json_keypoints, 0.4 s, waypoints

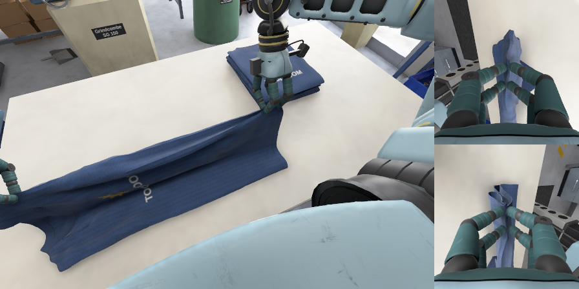R 365 -287 183, -36 0 -93, -93 0 36, 1, tips 19 -10 129, 19 7 129, -19 10 130, -19 -8 129. L 368 308 183, -36 0 -93, 93 0 -36, 1, tips 19 11 129, 19 -6 128, -19 -8 129, -19 8 129. Base. Camera 115 -27 542, 47 -21 -86, -40 -92 0
{"right": {"points": [408.5, -286.9, 295.0, 374.8, -287.1, 179.4, 354.9, -287.2, 187.1], "thumb": [19.0, -10.0, 128.7], "index": [18.6, 7.5, 128.8], "middle": [-18.6, 10.0, 129.6], "ring": [-18.6, -7.6, 129.1]}, "left": {"points": [411.3, 307.6, 295.0, 377.5, 307.7, 179.3, 358.0, 307.7, 186.9], "thumb": [18.7, 10.9, 128.7], "index": [18.6, -6.2, 128.0], "middle": [-18.6, -8.4, 128.9], "ring": [-18.6, 7.6, 128.5]}, "base": [0.0, 0.0, 0.000]}

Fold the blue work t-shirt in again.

{"right": {"points": [437.0, -286.9, 265.3, 395.5, -287.9, 152.2, 377.4, -287.9, 160.6], "thumb": [18.1, 12.4, 115.0], "index": [18.6, -25.7, 104.5], "middle": [-18.6, -25.5, 104.0], "ring": [-18.6, 26.6, 103.2]}, "left": {"points": [440.7, 308.1, 264.1, 398.6, 307.7, 151.3, 380.5, 307.8, 159.8], "thumb": [18.6, -12.5, 115.0], "index": [18.6, 25.1, 104.6], "middle": [-18.6, 25.0, 103.7], "ring": [-18.6, -25.9, 103.7]}, "base": [-0.1, -0.3, 0.000]}
